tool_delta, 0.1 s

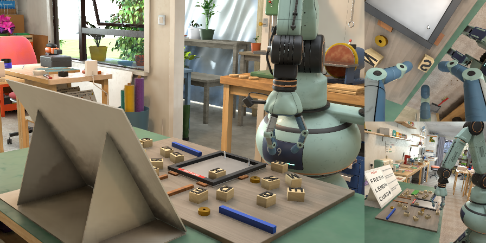R 263 333 1142, 0 100 0, 70 0 71, 53, tips 0 -35 147, 30 17 146, -30 17 146. Base. Camera 412, 0 23 97, 100 -2 0

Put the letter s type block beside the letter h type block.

R501495512500500501501t500500499i500500500m500500500
